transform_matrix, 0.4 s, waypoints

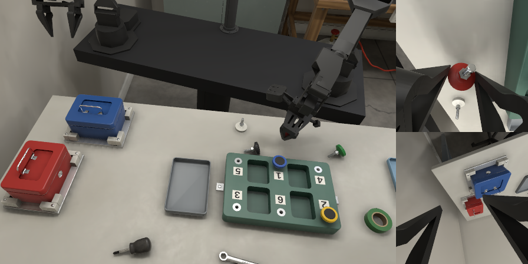R 395 -413 233, 53 13 -84, -16 99 6, 66. L 409 329 53, -5 -15 -99, 96 -29 0, 38. Camera 1025 224 748, -60 -18 -78, -31 95 2
right matrix: -0.833 -0.163 0.529 0.395 -0.107 0.985 0.134 -0.413 -0.543 0.055 -0.838 0.233; gripper: 0.066
left matrix: 0.287 0.957 -0.048 0.409 0.945 -0.291 -0.151 0.329 -0.158 -0.003 -0.987 0.053; gripper: 0.038

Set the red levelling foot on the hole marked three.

left matrix: 0.133 0.988 -0.077 0.399 0.760 -0.152 -0.632 0.298 -0.636 0.025 -0.771 0.051; gripper: 0.028
